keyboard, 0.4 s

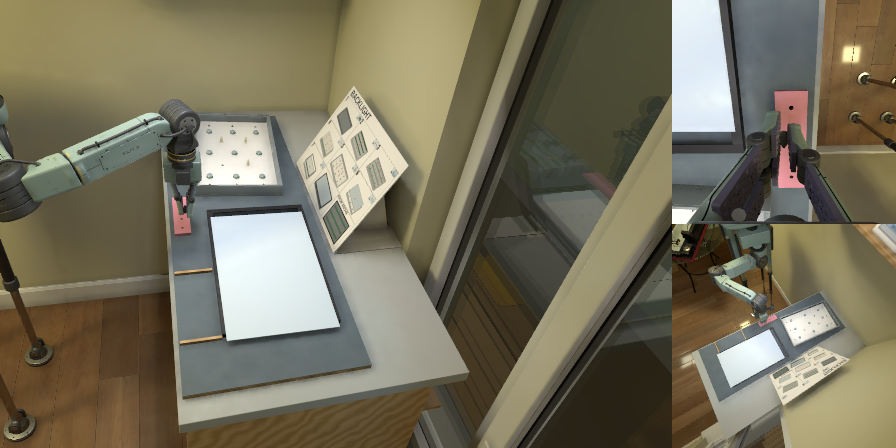R -267 837 1037, 0 100 0, -97 0 -25, 7. Base. Camera 913, 8 63 77, 99 -13 0

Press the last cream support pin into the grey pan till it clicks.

> d15 r13 w88 e1 x7
